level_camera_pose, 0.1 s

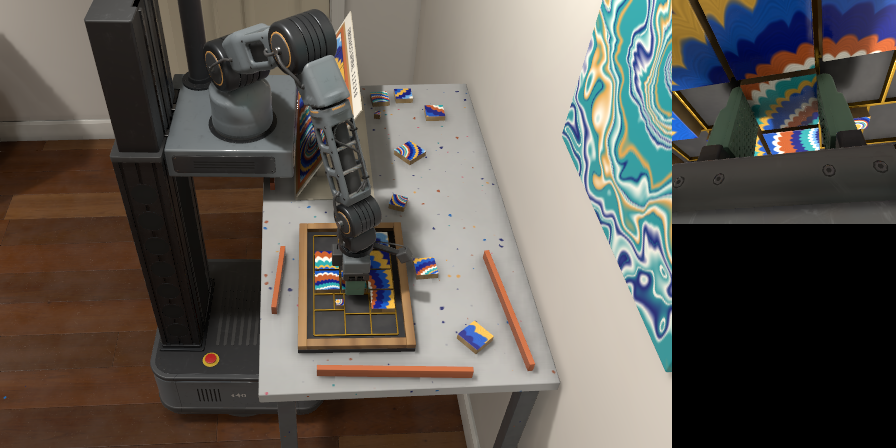R 53 1155 971, 0 100 0, 3 0 -100, 50. Base. Camera 2007, 1 71 70, 100 -1 0
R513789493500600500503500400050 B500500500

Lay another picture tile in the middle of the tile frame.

R513789493500600500503500400065
